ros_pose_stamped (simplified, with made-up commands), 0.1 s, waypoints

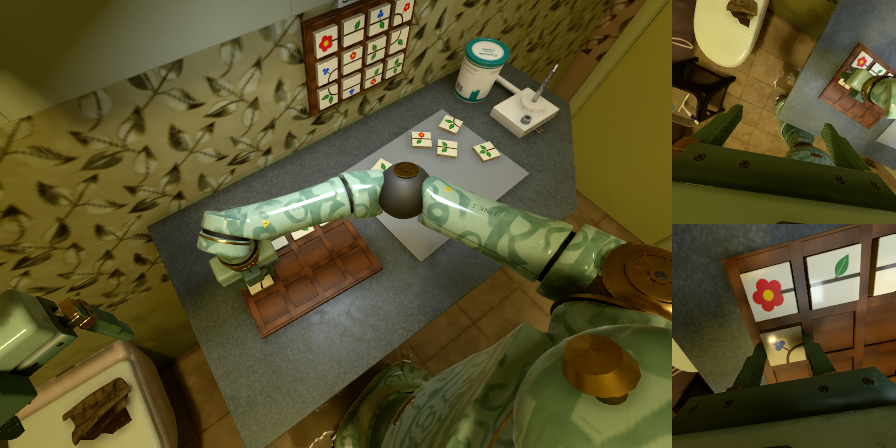R 527 13 30, 1 -1 -100, -29 -96 0, 51. L 464 238 320, 0 0 -100, 0 -100 0, 110. Base. Camera 244 69 682, 33 -35 -88, -74 -67 -1
right_pose: {position: {x: 0.5269, y: 0.0132, z: 0.0299}, orientation: {x: 0.989, y: -0.144, z: 0.008, w: 0.004}}
right_gripper: {position: 0.0507}
left_pose: {position: {x: 0.4640, y: 0.2380, z: 0.3197}, orientation: {x: -1.000, y: 0.000, z: 0.000, w: 0.000}}
left_gripper: {position: 0.1100}
base: {forward: 0.0000, left: 0.0000, turn_left: 0.000}

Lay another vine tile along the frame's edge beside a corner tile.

right_pose: {position: {x: 0.5273, y: 0.0132, z: 0.0302}, orientation: {x: 0.990, y: -0.142, z: 0.009, w: 0.005}}
right_gripper: {position: 0.0537}
left_pose: {position: {x: 0.4643, y: 0.2372, z: 0.3199}, orientation: {x: -1.000, y: 0.000, z: 0.000, w: 0.000}}
base: {forward: 0.0000, left: -0.0001, turn_left: 0.001}
